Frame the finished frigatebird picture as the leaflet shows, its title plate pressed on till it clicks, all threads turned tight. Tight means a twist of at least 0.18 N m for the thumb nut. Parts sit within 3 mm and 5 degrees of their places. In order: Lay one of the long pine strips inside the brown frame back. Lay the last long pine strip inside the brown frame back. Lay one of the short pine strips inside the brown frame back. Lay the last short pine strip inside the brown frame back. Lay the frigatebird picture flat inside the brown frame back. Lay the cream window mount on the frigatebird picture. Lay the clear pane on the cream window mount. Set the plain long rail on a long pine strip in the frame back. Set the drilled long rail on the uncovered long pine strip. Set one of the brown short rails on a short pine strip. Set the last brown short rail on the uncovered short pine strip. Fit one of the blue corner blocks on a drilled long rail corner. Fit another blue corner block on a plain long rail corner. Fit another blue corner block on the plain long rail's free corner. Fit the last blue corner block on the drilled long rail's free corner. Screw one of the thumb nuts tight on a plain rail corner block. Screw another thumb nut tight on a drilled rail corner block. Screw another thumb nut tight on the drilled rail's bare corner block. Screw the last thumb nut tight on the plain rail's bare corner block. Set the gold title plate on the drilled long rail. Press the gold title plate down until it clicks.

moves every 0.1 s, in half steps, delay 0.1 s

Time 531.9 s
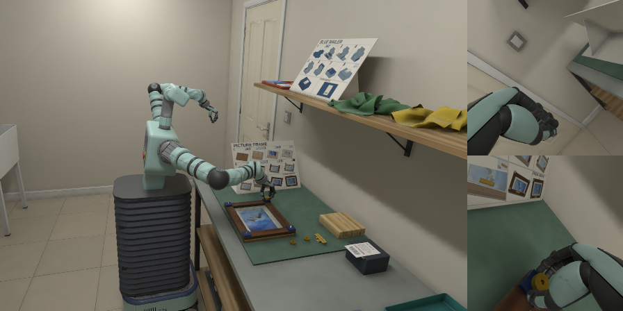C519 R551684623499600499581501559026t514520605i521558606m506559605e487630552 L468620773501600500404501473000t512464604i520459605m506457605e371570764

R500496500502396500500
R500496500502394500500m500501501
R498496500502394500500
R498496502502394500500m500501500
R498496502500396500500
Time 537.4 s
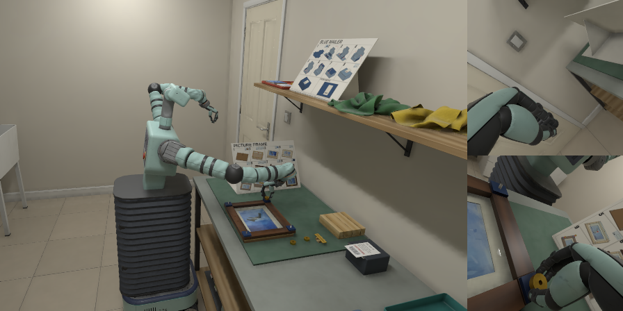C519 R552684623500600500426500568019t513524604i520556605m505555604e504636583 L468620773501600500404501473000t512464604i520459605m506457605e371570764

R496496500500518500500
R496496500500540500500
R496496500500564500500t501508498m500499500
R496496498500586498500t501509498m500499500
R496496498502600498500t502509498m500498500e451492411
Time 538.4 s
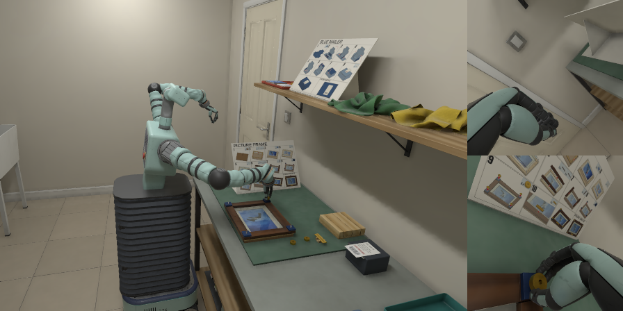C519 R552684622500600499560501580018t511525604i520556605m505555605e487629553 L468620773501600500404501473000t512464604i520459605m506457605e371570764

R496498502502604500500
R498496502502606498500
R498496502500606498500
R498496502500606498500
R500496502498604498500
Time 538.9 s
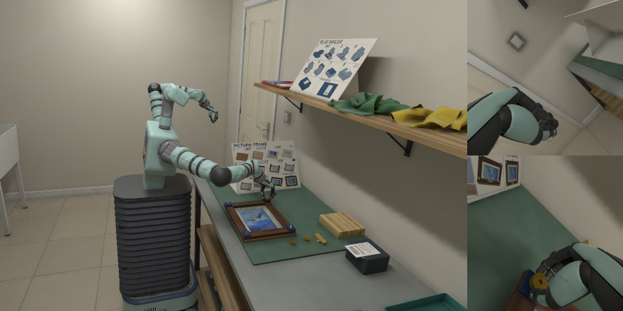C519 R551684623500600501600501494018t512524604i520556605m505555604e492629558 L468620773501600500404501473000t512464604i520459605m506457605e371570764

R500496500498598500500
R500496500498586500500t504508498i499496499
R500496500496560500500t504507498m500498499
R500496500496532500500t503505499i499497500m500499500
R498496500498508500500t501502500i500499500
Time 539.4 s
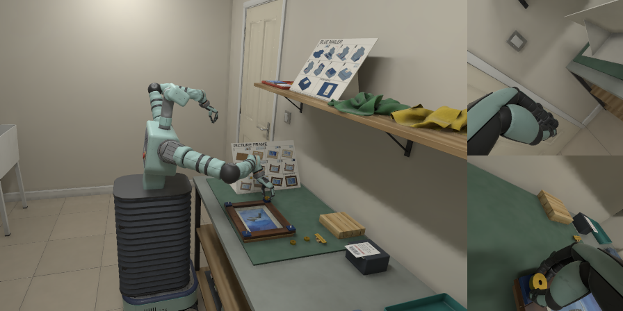C519 R551684623500600500576500434019t512524604i520556605m505555604e500631571 L468620773501600500404501473000t512464604i520459605m506457605e371570764

R498494498500486500500t499500500i500501500m500501500
R500496498500458500500t500499500m500501500
R500498500498436500500t500498500i500502500m500502500
R498498500498416500500t500498500i500503500m500503500e467494446
R496496498500402502500i500502500
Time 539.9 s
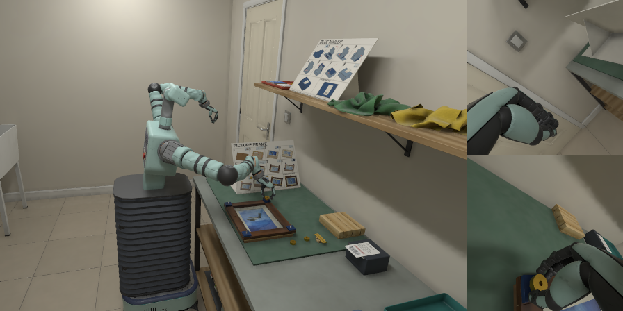C519 R552684623500600500597500474024t512521605i520558605m505557605e495631562 L468620773501600500404501473000t512464604i520459605m506457605e371570764

R496496498500396502500m500501500
R498496498502394500500t500498500
R500498498502394500500t501499500
R500498498502396500500
R500496498502396500500
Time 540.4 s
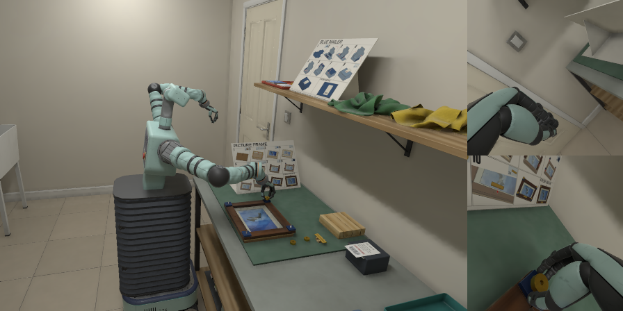C519 R551684623500600499575501566026t512520605i520559605m505558605e487627552 L468620773501600500404501473000t512464604i520459605m506457605e371570764

R500496498502396500500m500501500
R500496500502394500500
R500496502502394500500
R498496502500394500500
R496496502500396500500
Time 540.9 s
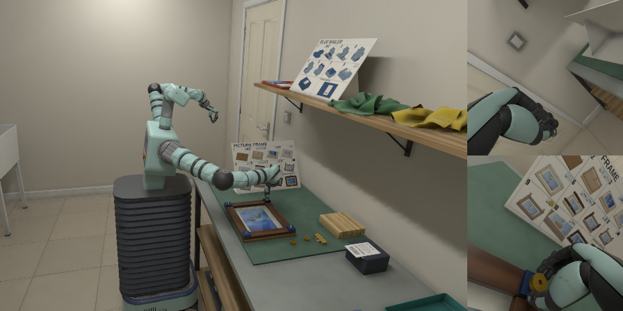C519 R552684623500600500486500599027t512520605i520559605m505559605e495636564 L468620773501600500404501473000t512464604i520459605m506457605e371570764

R496496502500402500500
R498496500498412498500t500504500i500497500m500498500
R498496500496438498500i500496500m500496500
R496496500496468500500t500501500i500499500m500498501
R496496498498494500500t500505499i500499500m501500500
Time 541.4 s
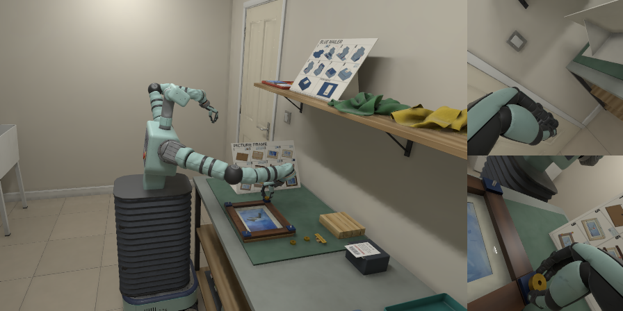C519 R552684623500600501428499569022t513521605i520556605m505557605e504636581 L468620773501600500404501473000t512464604i520459605m506457605e371570764

R498496498498514500500t501509498i499498499m500499499
R498496498498540500500t501510497
R496496500500566500500m500498499
R496496500500586500500t502510497i500496499m500497499e461498419
R496496500500600500500
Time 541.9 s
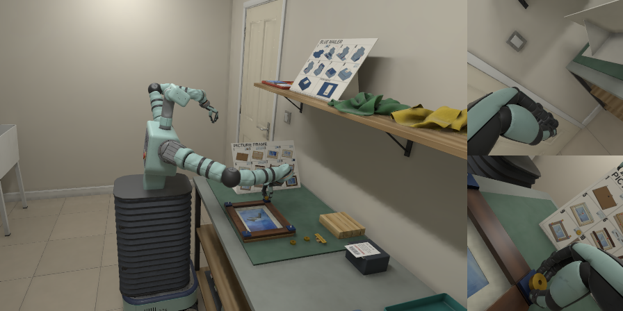C519 R552684623500600500465500594019t512524604i520556605m505556604e498636569 L468620773501600500404501473000t512464604i520459605m506457605e371570764

R496496500500604498500t502509498
R496494500500606498500
R498496500502606500500t503509498
R498496502502606498500
R496496502502602498500
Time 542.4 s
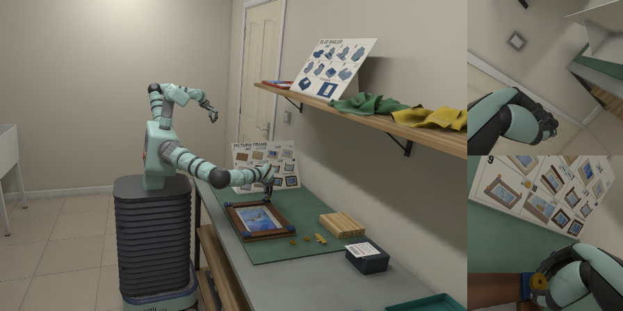C519 R552684622500600499560501580019t512524604i520556605m505555604e488628553 L468619773501600500404501473000t512464604i520459605m506457605e371570764

R496496502502600500500
R498496502502602500500
R498494502500604498500
R498496502500606498500
R500496502498606498500
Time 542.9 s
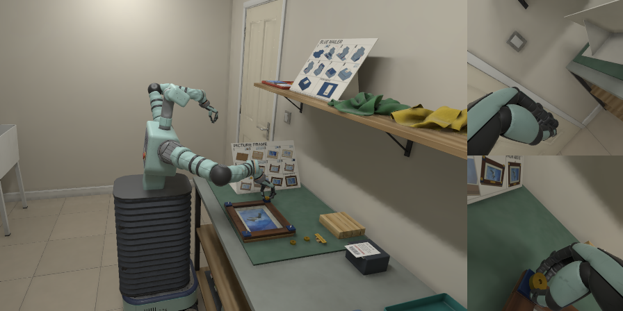C519 R551684623499600501600501497019t512524604i520556605m505555604e492628558 L468620773501600500404501473000t512464604i520459605m506457605e371570764

R500494502498600500500e547506569
R500494500498588500500
R500494500498562500500
R500494500498536500500
R498494498498516500500
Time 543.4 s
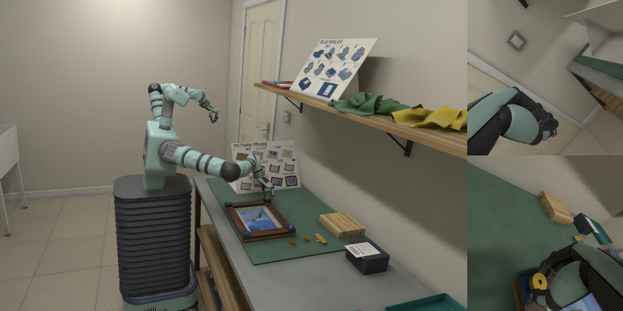C519 R552684623500600501575500434019t511524604i520556605m505555604e500629571 L468620773501600500404501473000t512464604i520459605m506457605e371570764

hold
R498496500t503507498
Rt503505499i499497499m500499500
Rt503504499
R498494500500494500500t501502500i500499500
R498494500500484500500t499500500i501500500m500500499
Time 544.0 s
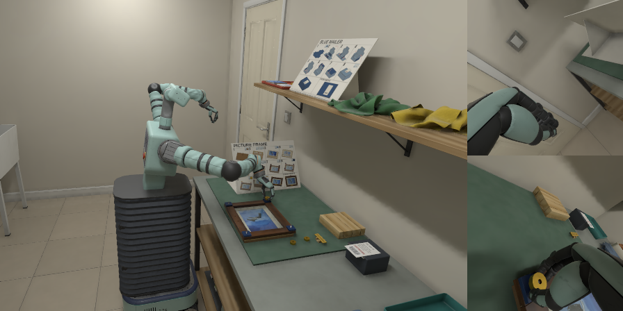C519 R551684623500600500575500433020t512524604i520556605m505556605e501629572 L468620773501600500404501473000t512464604i520459605m506457605e371570764

R498496500500462500500t499499500i500501500m500501500
R498498500500438500500t500498500i500502500m500502500
R498498498500416500500t500498500m500502500
R498496498500402500500
R498496498500396500500
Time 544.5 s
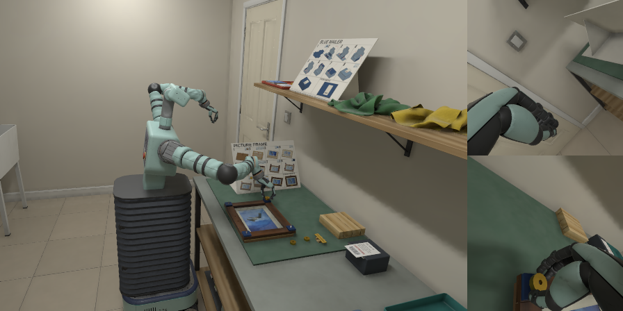C519 R552684623500600500598500482024t512522604i520559605m505558604e493629559 L468620773501600500404501473000t512464604i520459605m506457605e371570764

R498498498502396500500t500499500
R498498500502394502500t500499500m500500501
R498498500502394500500
R500496498502398500500
R500496498502400500500t501499500
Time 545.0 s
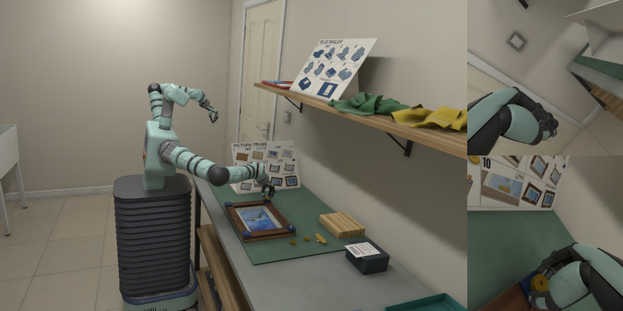C519 R551684623500600499569501572025t512521604i520559605m505559605e488627553 L468620773501600500404501473000t512464604i520459605m506457605e371570764

R498496500502398500500
R498496500502396500500
R498498502500394500500
R498498502500394498500m500501500
R498496502500400500500
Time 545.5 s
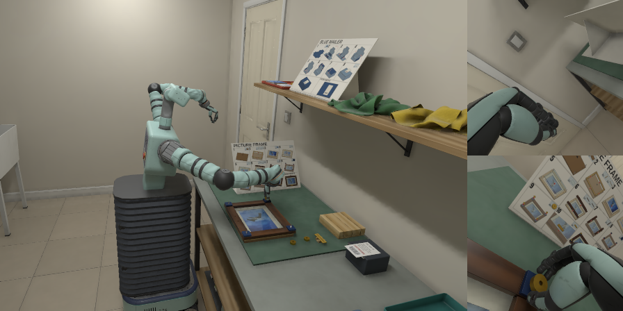C519 R552684623500600500480500598026t513520604i520559605m505559605e497636567 L468620773501600500404501473000t512464604i520459605m506457605e371570764

R496496502498410500500t500501500i500499500m500498500
R496496500498434498500m500499500
R498494500498462498500t500506499i499498500m500497499
R498496500496488500500t501510498i499496499m500496499
R496496498496510500500
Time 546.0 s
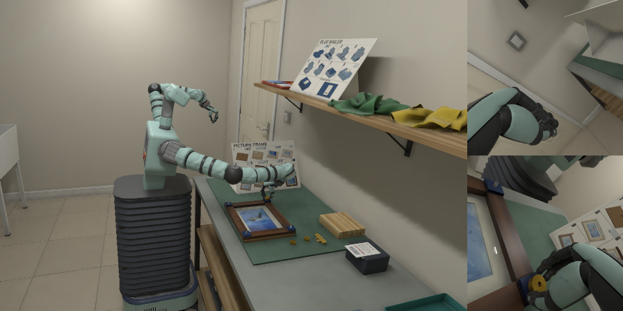C519 R552684623500600501427499569024t513521604i520557605m505557605e504636582 L468620773501600500404501473000t512464604i520459605m506457605e371570764

R496496500498536500500t500510498i500496499m500497499e488496468
R496496500500560500500m500497499
R496496500500582500500t501509498
R496496500500596500500
R496496500500604500500
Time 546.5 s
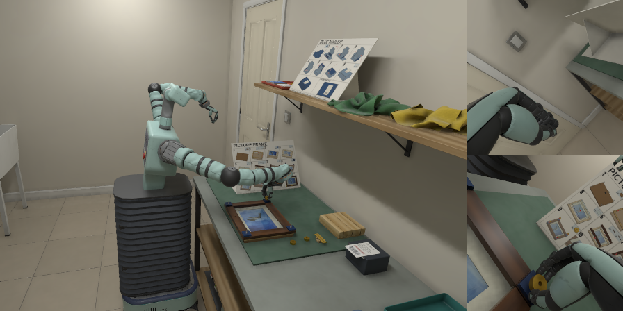C519 R552684623500600500471500596019t512523604i520554604m505555604e496635565 L468620773501600500404501473000t512464604i520459605m506457605e371570764

R498498500500606498500t503509498i499498500m500496499
R498496500500606498500
R498496500502604500500
R496498500502602500500
R496498500500602500500
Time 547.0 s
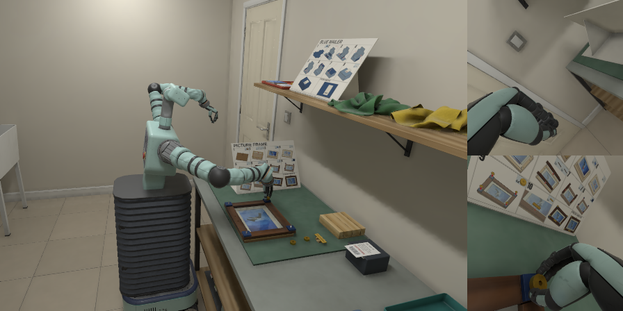C519 R552684623499600499564501577019t513524604i520555605m505556605e487626553 L468620773501600500404501473000t512464604i520459605m506457605e371570764

R498498500500602498500i500496499
R498498500500604498500
R498496498500606498500e537510545
R498496498498606498500
R498496498498602498500
